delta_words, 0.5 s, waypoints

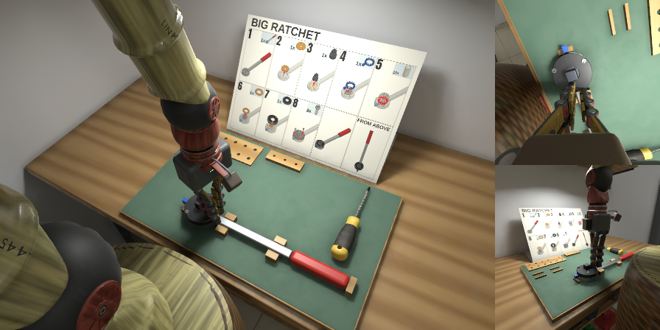R -102 589 398, 0 100 0, 72 0 69, 7. Camera 654, -4 75 66, 100 6 0

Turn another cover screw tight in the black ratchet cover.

R down 1 near 1 ccw 1 open 15
